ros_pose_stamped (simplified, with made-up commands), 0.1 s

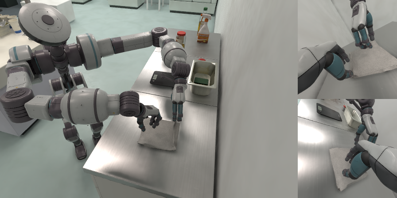R 754 289 69, 1 -4 -100, -17 98 -4, 35, tips 21 30 153, 30 86 155, 6 86 154. L 763 452 72, 26 -16 -95, -82 48 -30, 36, tips 22 -30 153, 30 -86 154, 6 -87 154. Camera 1319 -7 805, -67 36 -66, 47 88 0
right_pose: {position: {x: 0.7544, y: 0.2885, z: 0.0695}, orientation: {x: -0.085, y: 0.996, z: -0.020, w: 0.004}}
right_gripper: {position: 0.0352}
right_thumb: {thumb_x: 0.0213, thumb_y: 0.0303, thumb_z: 0.1531}
right_index: {index_x: 0.0297, index_y: 0.0860, index_z: 0.1550}
right_middle: {middle_x: 0.0058, middle_y: 0.0857, middle_z: 0.1545}
left_pose: {position: {x: 0.7632, y: 0.4518, z: 0.0723}, orientation: {x: -0.490, y: 0.858, z: -0.135, w: 0.073}}
left_gripper: {position: 0.0364}
left_thumb: {thumb_x: 0.0219, thumb_y: -0.0297, thumb_z: 0.1534}
left_index: {index_x: 0.0296, index_y: -0.0863, index_z: 0.1543}
left_middle: {middle_x: 0.0059, middle_y: -0.0866, middle_z: 0.1542}

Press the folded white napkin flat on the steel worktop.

right_pose: {position: {x: 0.7377, y: 0.2907, z: 0.0694}, orientation: {x: -0.163, y: 0.986, z: -0.029, w: 0.005}}
right_gripper: {position: 0.0360}
right_thumb: {thumb_x: 0.0212, thumb_y: 0.0295, thumb_z: 0.1532}
right_index: {index_x: 0.0296, index_y: 0.0864, index_z: 0.1550}
right_middle: {middle_x: 0.0059, middle_y: 0.0860, middle_z: 0.1546}
left_pose: {position: {x: 0.7861, y: 0.4608, z: 0.0706}, orientation: {x: -0.514, y: 0.843, z: -0.137, w: 0.079}}
left_gripper: {position: 0.0369}
left_thumb: {thumb_x: 0.0217, thumb_y: -0.0293, thumb_z: 0.1526}
left_index: {index_x: 0.0296, index_y: -0.0867, index_z: 0.1543}
left_middle: {middle_x: 0.0059, middle_y: -0.0871, middle_z: 0.1547}
